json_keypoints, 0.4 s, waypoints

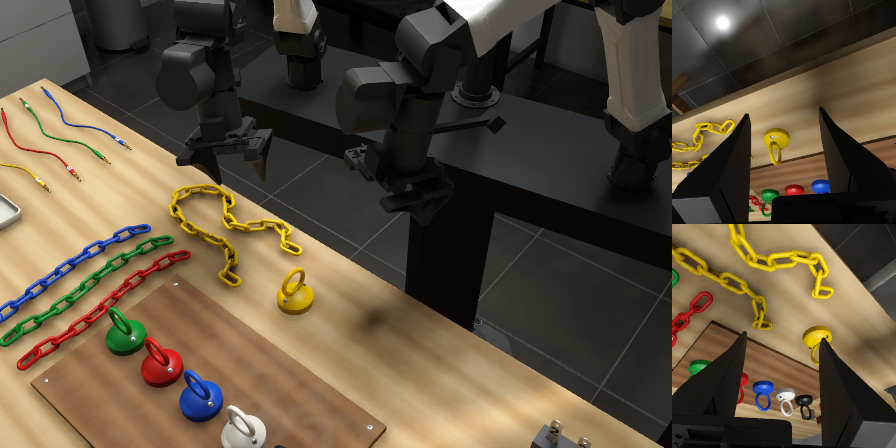R 397 -196 910, 21 23 -95, -45 88 11, 64. L 342 59 921, 10 -14 -98, 50 86 -7, 60. Camera 991 332 1543, -62 -38 -69, -51 86 -2
{"right": {"points": [372.2, -224.2, 1023.8, 416.4, -233.6, 905.0, 378.3, -159.4, 914.7]}, "left": {"points": [329.6, 76.1, 1039.4, 362.2, 93.4, 918.4, 322.1, 24.4, 924.1]}}

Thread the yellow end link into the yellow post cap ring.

{"right": {"points": [412.6, -229.1, 983.4, 474.1, -209.8, 874.7, 417.3, -155.4, 880.9]}, "left": {"points": [372.9, 81.8, 1006.2, 417.8, 72.4, 889.2, 361.0, 23.8, 895.4]}}
